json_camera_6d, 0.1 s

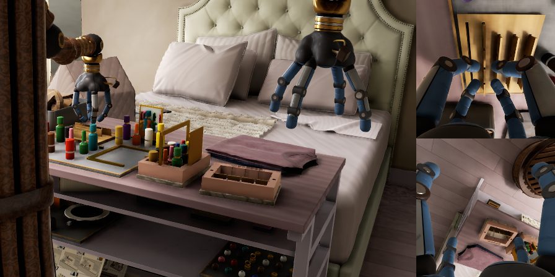R 240 -54 1121, -7 96 26, -77 -22 60, 195, tips 0 -110 179, 109 0 179, 0 109 179, -109 0 179. L -452 -81 1992, -6 96 26, 37 26 -89, 36, tips 0 28 179, 28 0 179, 0 -28 179, -28 0 179. Base. Camera 553, 6 -96 -26
{"right": {"position": [0.240, -0.054, 1.121], "rotation": [-0.635, 0.161, -0.755, -0.769, -0.216, 0.601], "gripper": 0.195, "thumb": [0.000, -0.110, 0.179], "index": [0.109, 0.000, 0.179], "middle": [0.000, 0.109, 0.179], "ring": [-0.109, 0.000, 0.179]}, "left": {"position": [-0.452, -0.081, 1.992], "rotation": [0.928, -0.042, 0.370, 0.368, 0.259, -0.893], "gripper": 0.036, "thumb": [0.000, 0.028, 0.179], "index": [0.028, 0.000, 0.179], "middle": [0.000, -0.028, 0.179], "ring": [-0.028, 0.000, 0.179]}, "base": [0.000, 0.000, 0.000]}

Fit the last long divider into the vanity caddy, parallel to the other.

{"right": {"position": [0.240, -0.054, 1.121], "rotation": [-0.635, 0.161, -0.756, -0.770, -0.216, 0.601], "gripper": 0.195, "thumb": [0.000, -0.110, 0.179], "index": [0.109, 0.000, 0.179], "middle": [0.000, 0.109, 0.179], "ring": [-0.109, 0.000, 0.179]}, "left": {"position": [-0.451, -0.080, 1.993], "rotation": [0.928, -0.043, 0.370, 0.368, 0.266, -0.891], "gripper": 0.037, "thumb": [0.000, 0.028, 0.178], "index": [0.028, 0.000, 0.179], "middle": [0.000, -0.029, 0.178], "ring": [-0.028, 0.000, 0.179]}, "base": [0.000, 0.000, 0.000]}
